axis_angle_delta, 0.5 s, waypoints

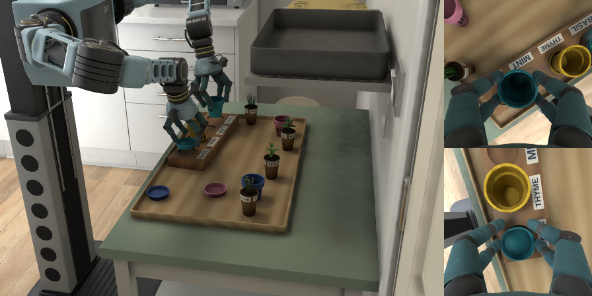R 373 -52 77, 8 28 -96, 97 -26 0, 30, tips 19 -26 130, 19 21 129, -19 34 131, -19 -34 131. L 407 119 119, 22 -17 -96, -61 -79 0, 40, tips 19 28 131, 19 -28 131, -19 -29 131, -19 29 131. Base. Camera 767 -1352 712, -20 87 -45, 98 22 -2

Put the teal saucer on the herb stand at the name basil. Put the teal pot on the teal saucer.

right position: 0.1 -0.2 0.0; rotation: 0.98 0.03 0.18 0.1; gripper: 3.0; thumb: 0.0 0.0 0.0; index: 0.0 0.0 -0.1; middle: 0.0 -1.3 -0.2; ring: 0.0 1.3 -0.2
left position: 0.0 0.1 0.0; rotation: 0.92 0.27 0.27 0.1; gripper: 2.5; thumb: 0.0 -0.6 -0.2; index: 0.0 1.2 -0.3; middle: 0.0 1.3 -0.3; ring: 0.0 -1.3 -0.3
base: 0.0 0.0 0.0
